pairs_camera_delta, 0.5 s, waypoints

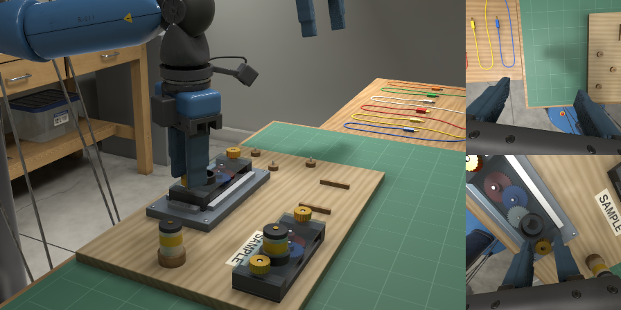R -61 24 727, -1 93 37, 58 30 -75, 32. L 178 -250 1015, 17 95 25, -66 30 -69, 94. Base. Camera 370, 0 -93 -37

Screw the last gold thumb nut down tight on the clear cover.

R: position x=+0 y=-1 z=+0 rotation rx=+0.0 ry=-0.1 rz=-0.1 grip=+5 | L: position x=+0 y=+0 z=+0 | base forward=+0 left=+0 turn_left=+0.0
